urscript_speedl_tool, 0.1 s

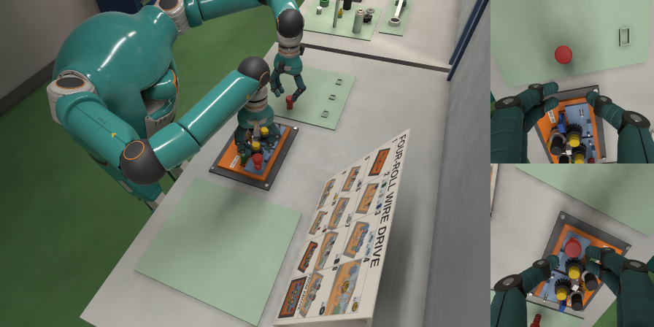R -7 672 633, 0 100 0, -100 0 -7, 35, tips 0 -27 145, 12 25 146, -12 25 147. L 92 685 870, 0 100 1, 78 0 -62, 36, tips 0 27 146, 12 -27 146, -12 -26 147. Base. Camera 786, -4 76 65, 100 6 0

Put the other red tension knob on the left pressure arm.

speedl(in_tool([0.000, 0.000, 0.000, 0.00, 0.00, 0.00]), a=5) # right
rq_move(185) # right
set_thumb([0.000, 0.000, 0.000]) # right
set_index([0.000, 0.000, 0.000]) # right
set_middle([0.000, 0.000, 0.000]) # right
speedl(in_tool([0.113, -0.009, 0.059, -0.01, 0.02, -0.50]), a=5) # left
rq_move(181) # left
set_thumb([0.000, 0.000, 0.000]) # left
set_index([0.000, 0.000, 0.000]) # left
set_middle([0.000, 0.000, 0.000]) # left
set_base([0.000, 0.000, 0.00])
